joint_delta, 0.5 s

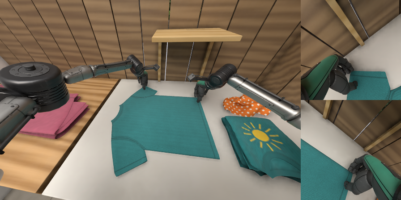R joints 79 40 -61 89 46 -73 44, 668 -173 818, -1 1 -100, 100 1 -1, 30, tips 15 24 124, 21 69 125, 4 70 125, -12 70 122, -27 72 109. L joints 109 23 -107 56 77 -50 44, 757 147 819, 0 0 -100, -100 -1 0, 30, tips 15 -25 124, 21 -69 125, 4 -69 125, -12 -70 122, -27 -72 109. Torso joints 148. Base. Camera 202 14 1193, 74 13 -66, 15 -99 -4

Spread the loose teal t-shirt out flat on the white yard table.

R494498498495496508500499t499500500i500500500m500499500r500500500l500500500 L492498500495496506500501t500500500i500500500m500500500l500499500 B500500500
